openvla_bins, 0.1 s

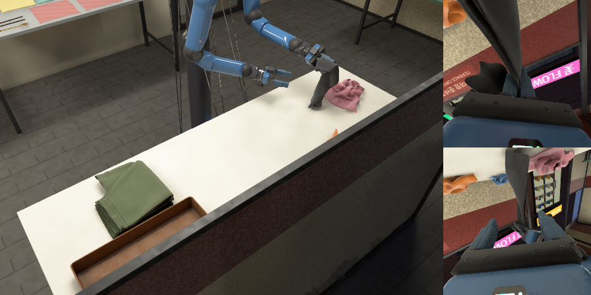R 338 -348 1937, 96 24 -13, 26 -67 69, 85. L 525 -402 1805, 65 53 -54, 62 -79 -3, 10. Base. Camera 1246, 0 -72 -69

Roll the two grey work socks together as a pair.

131 129 128 128 128 128 231 128 128 128 128 128 128 25 128 128 128
